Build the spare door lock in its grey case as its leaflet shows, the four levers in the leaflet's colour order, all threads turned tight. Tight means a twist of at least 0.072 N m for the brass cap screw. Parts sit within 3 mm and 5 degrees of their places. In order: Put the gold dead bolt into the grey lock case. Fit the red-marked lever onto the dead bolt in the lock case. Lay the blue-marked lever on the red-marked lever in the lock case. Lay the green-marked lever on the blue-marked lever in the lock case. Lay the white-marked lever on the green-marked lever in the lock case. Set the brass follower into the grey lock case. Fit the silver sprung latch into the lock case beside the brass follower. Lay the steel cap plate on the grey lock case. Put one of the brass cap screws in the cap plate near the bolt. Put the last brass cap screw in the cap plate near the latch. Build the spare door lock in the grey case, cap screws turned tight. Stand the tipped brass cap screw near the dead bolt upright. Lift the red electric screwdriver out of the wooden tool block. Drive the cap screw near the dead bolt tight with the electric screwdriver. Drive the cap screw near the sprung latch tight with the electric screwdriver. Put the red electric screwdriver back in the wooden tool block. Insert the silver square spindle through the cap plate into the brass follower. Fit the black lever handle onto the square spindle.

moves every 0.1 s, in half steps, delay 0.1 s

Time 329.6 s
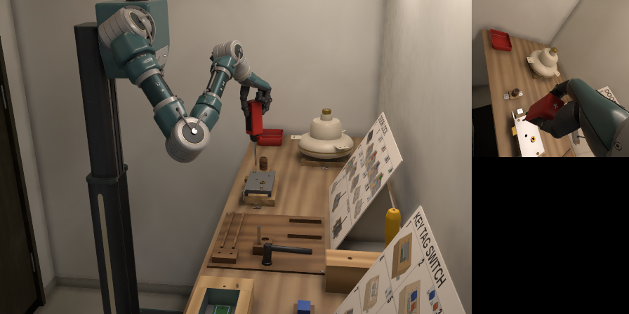C520 R513604653500600501582500558036t519521624i523571625m506573625r490543556l478542551e467601574

R516506408499534503500
R515506406498534501500t501531490
R513504414498532501500
R511504422498530501500
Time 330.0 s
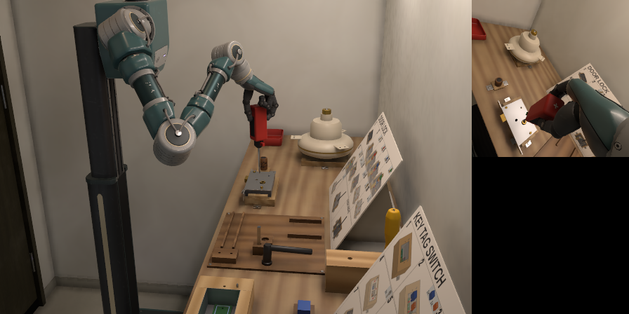C520 R516604634498600501593501538036t519521624i523572625m506573625r490543556l478542551e460600565

R509508439498524501500
R506512458500516500500
R502510480500508500500
hold
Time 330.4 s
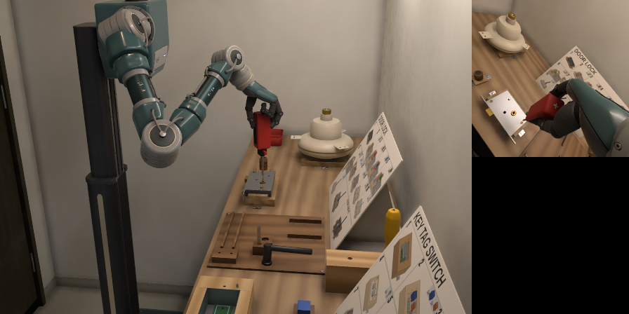C520 R518607622498600502597501524036t519521624i523572625m506573625r490543556l478542551e452598558

hold
hold
R495498499
R491498496502500499500t502531490
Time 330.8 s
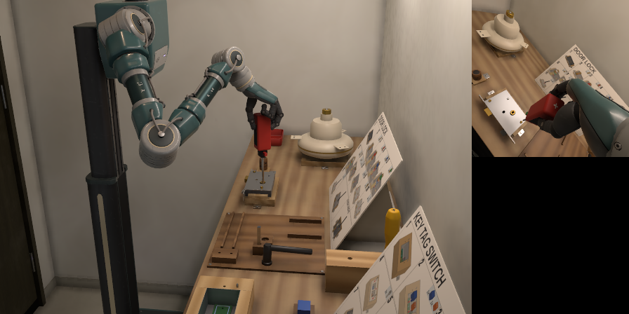C520 R518607622498600502597502523036t519521624i523572625m506573625r490543556l478542551e452598557

R492502498
R496504500
R498506504
R498506504
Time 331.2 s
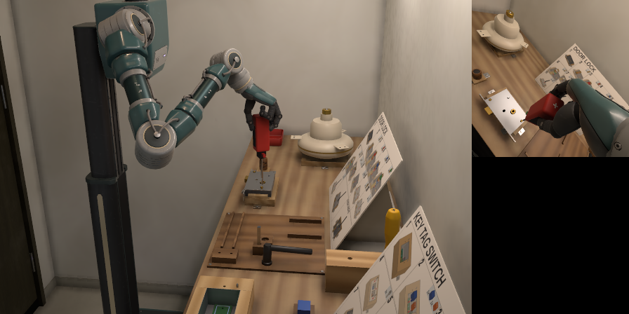C520 R517608621498600503597501523036t521521624i523572625m506572625r490543556l478542551e449598556

R498506504
R499508503
R499506503
R499504503
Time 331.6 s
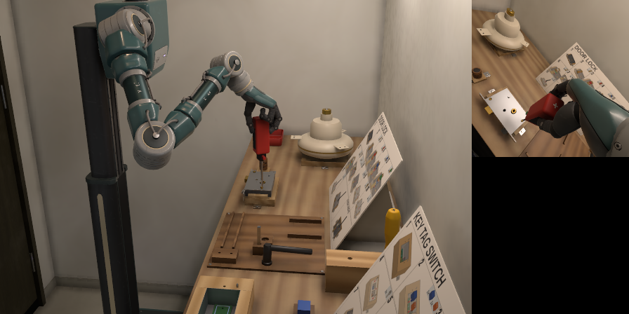C520 R517610621498600502597501523036t521521624i523572625m506572625r490543556l478542551e448598556

R497504502
hold
hold
R499504503
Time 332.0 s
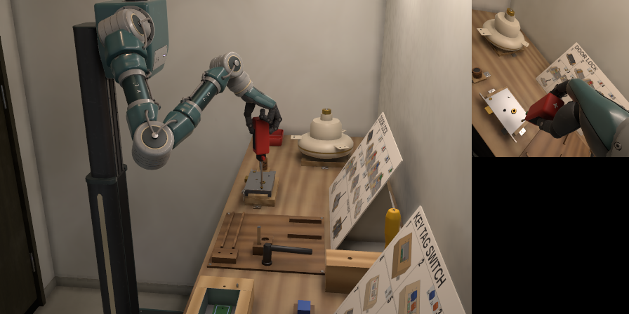C520 R517610621499600503597501523036t521521624i523572625m506572625r490543556l478542551e448598556

hold
hold
hold
hold
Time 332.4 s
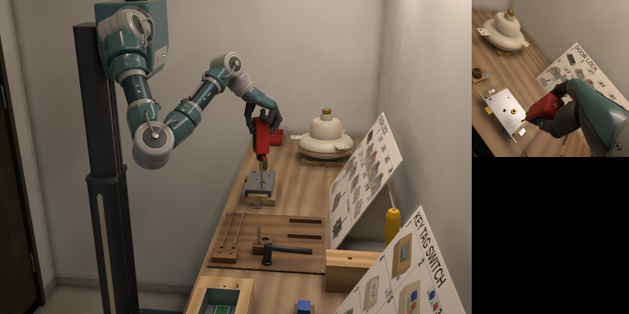C520 R517610621499600503597501523036t521521624i523572625m506572625r490543556l478542551e448599556

hold
hold
hold
hold
